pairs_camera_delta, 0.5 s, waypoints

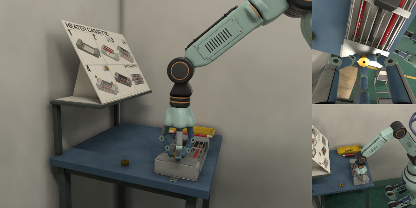R 65 151 703, -3 98 19, 85 12 -52, 23, tips 0 -20 146, 17 9 146, -17 10 146. Base. Camera 345, 3 -98 -18

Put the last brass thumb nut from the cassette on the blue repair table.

position x=+1 y=-18 z=-3 rotation rx=+0.2 ry=-6.4 rz=-1.2 grip=-15 thumb thumb_x=+0 thumb_y=+1 thumb_z=+0 index index_x=-5 index_y=-3 index_z=-2 middle middle_x=+3 middle_y=+0 middle_z=-1 | base forward=+0 left=+0 turn_left=+0.0
